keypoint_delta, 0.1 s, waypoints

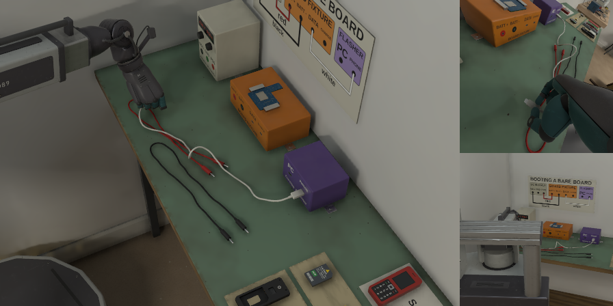R -213 1117 1170, -2 94 33, 57 28 -77, 0, tips 18 36 105, 19 57 103, 7 33 70, -8 29 64, -17 31 57. Camera 1994, -1 75 66, 100 1 0

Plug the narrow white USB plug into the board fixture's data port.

R497504494503498505505501496t500503497i500498499m500500503r499500501l501500503
